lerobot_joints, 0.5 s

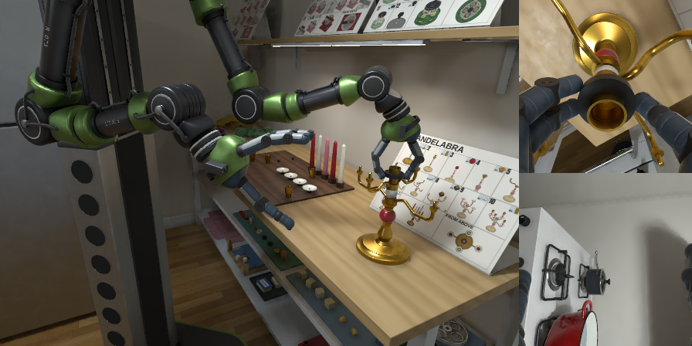R joints 10 -36 141 0 -63 0, 437 -286 342, 97 -18 -14, 14 -2 99, 126, tips 0 -75 146, 12 74 147, -12 74 147. L joints -13 20 89 -8 -70 -168, 642 101 234, 1 -1 -100, 100 -3 1, 43, tips 0 32 146, 12 -27 147, -12 -28 147. Torso joints 816. Base. Camera 504 -754 535, -23 90 -36, 97 25 0
{"right_j1.pos": 10.1, "right_j2.pos": -36.4, "right_j3.pos": 141.0, "right_j4.pos": -0.4, "right_j5.pos": -62.5, "right_j6.pos": 0.4, "right_grip.pos": 100, "right_thumb_x.pos": 0.0, "right_thumb_y.pos": -74.9, "right_thumb_z.pos": 145.6, "right_index_x.pos": 11.5, "right_index_y.pos": 73.7, "right_index_z.pos": 146.7, "right_middle_x.pos": -11.5, "right_middle_y.pos": 73.7, "right_middle_z.pos": 146.7, "left_j1.pos": -13.4, "left_j2.pos": 20.4, "left_j3.pos": 89.1, "left_j4.pos": -7.9, "left_j5.pos": -69.7, "left_j6.pos": -167.9, "left_grip.pos": 34, "left_thumb_x.pos": 0.0, "left_thumb_y.pos": 32.4, "left_thumb_z.pos": 145.9, "left_index_x.pos": 11.5, "left_index_y.pos": -27.5, "left_index_z.pos": 146.7, "left_middle_x.pos": -11.5, "left_middle_y.pos": -28.0, "left_middle_z.pos": 146.8, "t1.pos": 815.8, "forward.pos": 0.0, "left.pos": 0.0, "turn_left.pos": 0.0}

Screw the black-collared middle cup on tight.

{"right_j1.pos": 10.0, "right_j2.pos": -36.2, "right_j3.pos": 141.0, "right_j4.pos": -0.5, "right_j5.pos": -62.6, "right_j6.pos": 0.4, "right_grip.pos": 100, "right_thumb_x.pos": 0.0, "right_thumb_y.pos": -74.8, "right_thumb_z.pos": 145.6, "right_index_x.pos": 11.5, "right_index_y.pos": 73.6, "right_index_z.pos": 146.8, "right_middle_x.pos": -11.5, "right_middle_y.pos": 73.6, "right_middle_z.pos": 146.8, "left_j1.pos": -13.4, "left_j2.pos": 20.4, "left_j3.pos": 89.1, "left_j4.pos": -7.8, "left_j5.pos": -69.7, "left_j6.pos": -167.9, "left_grip.pos": 45, "left_thumb_x.pos": 0.0, "left_thumb_y.pos": 37.3, "left_thumb_z.pos": 145.8, "left_index_x.pos": 11.5, "left_index_y.pos": -36.0, "left_index_z.pos": 146.5, "left_middle_x.pos": -11.5, "left_middle_y.pos": -35.9, "left_middle_z.pos": 146.8, "t1.pos": 815.9, "forward.pos": 0.0, "left.pos": 0.0, "turn_left.pos": 0.0}
